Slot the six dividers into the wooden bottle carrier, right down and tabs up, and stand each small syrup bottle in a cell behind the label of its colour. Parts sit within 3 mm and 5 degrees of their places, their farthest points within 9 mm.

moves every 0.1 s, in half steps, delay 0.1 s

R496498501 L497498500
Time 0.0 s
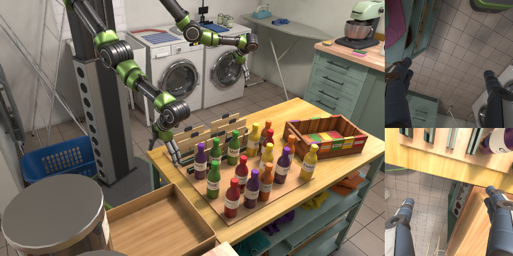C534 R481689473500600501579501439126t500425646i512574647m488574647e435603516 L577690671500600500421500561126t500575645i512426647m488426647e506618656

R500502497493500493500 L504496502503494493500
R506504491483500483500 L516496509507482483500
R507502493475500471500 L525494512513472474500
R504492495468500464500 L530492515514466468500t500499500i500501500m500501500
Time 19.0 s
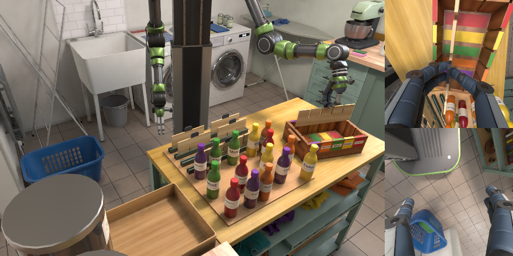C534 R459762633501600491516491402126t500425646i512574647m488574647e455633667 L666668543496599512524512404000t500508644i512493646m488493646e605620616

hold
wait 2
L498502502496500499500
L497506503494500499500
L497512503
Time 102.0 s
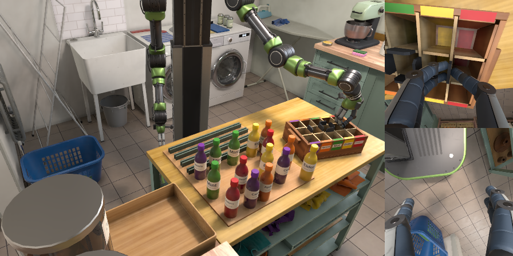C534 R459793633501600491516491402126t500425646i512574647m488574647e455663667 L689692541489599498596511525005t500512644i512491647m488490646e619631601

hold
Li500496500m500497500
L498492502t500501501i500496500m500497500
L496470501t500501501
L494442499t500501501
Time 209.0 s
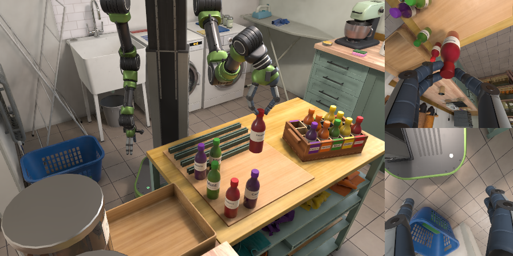C534 R413793620500600491494491401126t500425646i512574647m488574647e417663654 L570628464496594466600504499017t500516644i512482647m488482647e541632546

L628476586502492500500
L630486588502492500500
L630492588500492500500
L630492588500492500500
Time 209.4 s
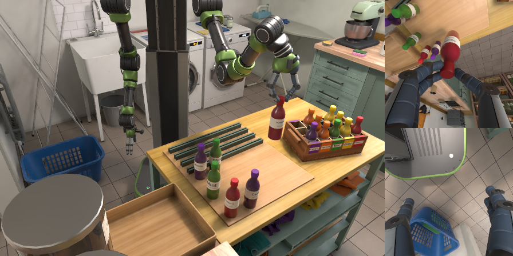C534 R413793620500600491494491401126t500425646i512574647m488574647e417663654 L590624476497594467600504503017t500516644i512482647m488482647e552632550

L628492588500492500500
L628492588
L628492588502492500500
L630492588
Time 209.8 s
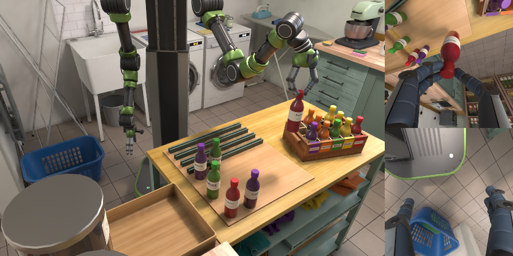C534 R413793620500600491494491401126t500425646i512574647m488574647e417663654 L611624489498594467600505507017t500516644i512482647m488482647e563633557

L630492588502492500500
L630492590500492500500t500480490i500520491m500519492
L630492590500492500500
L628492590500492500500
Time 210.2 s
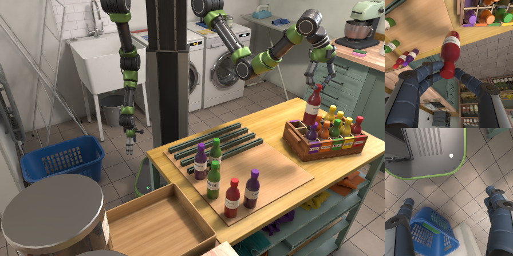C534 R413793620500600491494491401126t500425646i512574647m488574647e417663654 L631624502499595468599505511017t500516644i512482647m488482647e574631564

L628492588500492500500
L628492588500492500500
L628492588500492500500
L630492588500492498500
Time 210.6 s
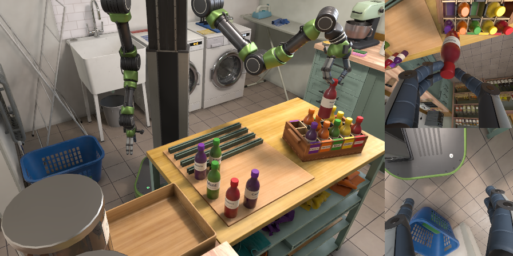C534 R413793620500600491494491401126t500425646i512574647m488574647e417663654 L652624515499595468599506515017t500517644i512483646m488483646e585627571

L630492588500492498500
L628492588500492498500
L628494588500492500500
L624506588500492500500
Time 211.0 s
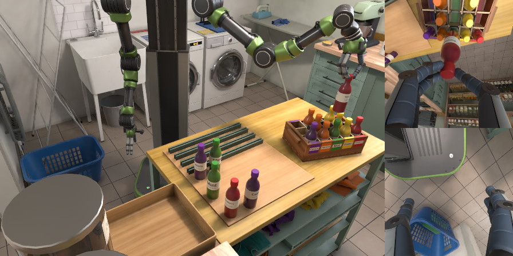C534 R413793620500600491494491401126t500425646i512574647m488574647e417663654 L673624528501595468598506519017t500517644i512483646m488483646e595621578

L618522582
L592560566500494500500
L562594546500496498500
L532610526
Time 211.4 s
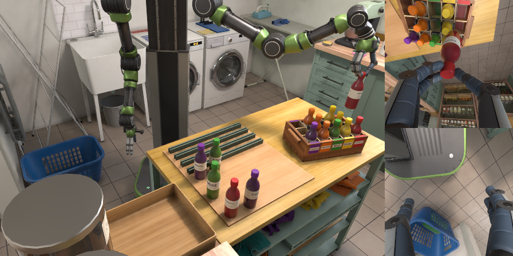C534 R413793620500600491494491401126t500425646i512574647m488574647e417663654 L692628541501595469597506522017t500517644i512483646m488483646e603612585

L512604512
L500572504
hold
hold
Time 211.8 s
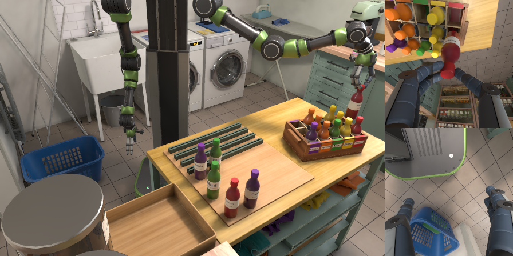C534 R413793620499600491494491401126t500425646i512574647m488574647e417664654 L697645543502595469597506523017t500517644i512483646m488483646e602617588

hold
hold
hold
hold
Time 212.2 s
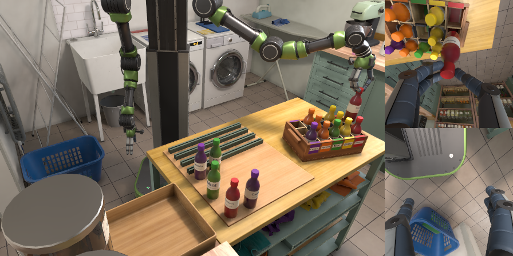C534 R413793620500600491494491401126t500425646i512574647m488574647e417663654 L697647543502595469597506523017t500517644i512483646m488483646e601618588

hold
L494490504
hold
hold
L494490504
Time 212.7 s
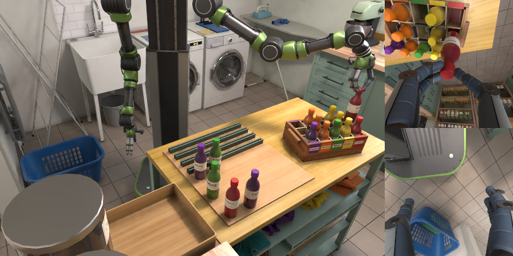C534 R413793620499600491494491401126t500425646i512574647m488574647e417664654 L696647543502595469597506523017t500517644i512483646m488483646e601618588

hold
hold
hold
L498498502500500502500
L498504500498502504500t500480491i500520491
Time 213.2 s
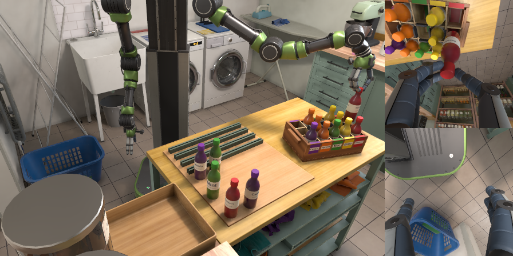C534 R413793620500600491494491401126t500425646i512574647m488574647e417664654 L696646543502595469597506523017t500517644i512483646m488483646e601619588

L498514500
L498524502
L496530502
L496534504
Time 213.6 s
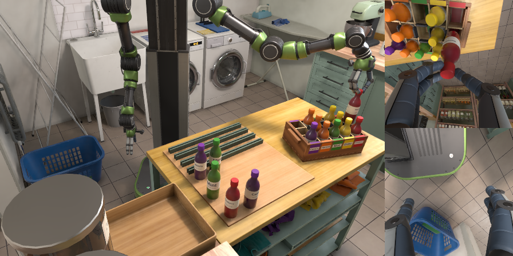C534 R413793620500600491494491401126t500425646i512574647m488574647e417664654 L696649543500595468597508523017t500517644i512483646m488483646e602618588

L496544504
L496556504
L496574504
L496586504
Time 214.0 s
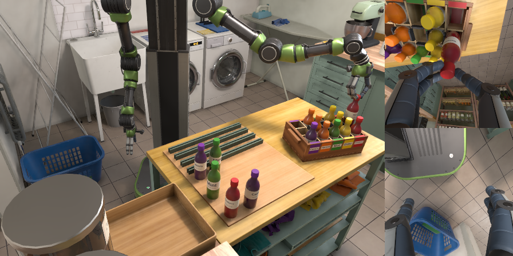C534 R413793620500600491494491401126t500425646i512574647m488574647e417664654 L696657543500595468597508522017t500517644i512483646m488483646e600620589

L496588504
L496578502
L496556502
L496542502t500485494i500515494m500515494
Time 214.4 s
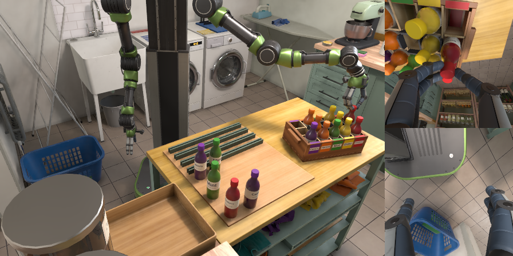C534 R413793620499600491494491401126t500425646i512574647m488574647e417664654 L696671543500595468597508523017t500517644i512483646m488483646e599623589

L496522504t500495498i500505498m500505498
Lt500501500i500499500m500499500
L496502504t500502500i500498500m500498500
Lt500503500i500497500m500497500
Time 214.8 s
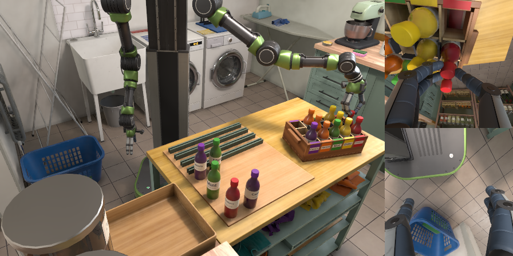C534 R413793620500600491494491401126t500425646i512574647m488574647e417663654 L696676543500595468597507522020t500518645i512482647m488482647e598624589

Lt500503500i500496500m500496500
Lt500506500i500495500m500495500
Lt500504501
Lm500498500
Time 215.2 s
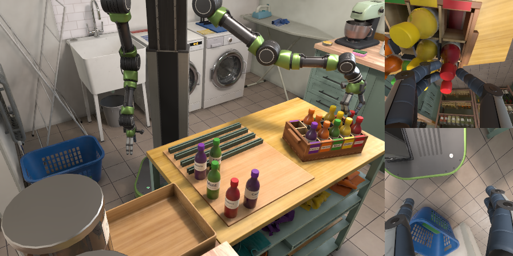C534 R413793620500600491494491401126t500425646i512574647m488574647e417663654 L696677543500595468597508523028t500522645i512477647m488477647e599624589

hold
Lt500501500
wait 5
L498498502
hold
hold
hold
L496470500
